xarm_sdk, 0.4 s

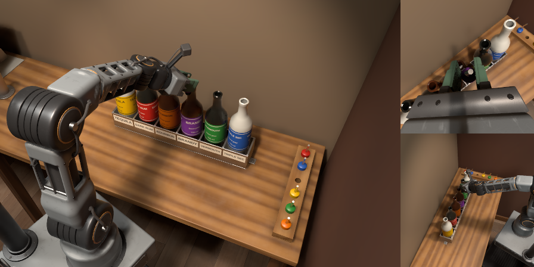R 532 64 1142, 79 -21 -58, -26 -96 0, 27. Camera -84 -461 1844, 52 40 -76, 62 -78 1
arm.set_servo_cartesian([532.2, 64.4, 1141.8, 179.9, -54.6, -15.2])
arm.set_gripper_position(244)

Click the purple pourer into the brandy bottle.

arm.set_servo_cartesian([533.7, 89.3, 1146.8, 180.1, -54.8, -11.0])
arm.set_gripper_position(145)
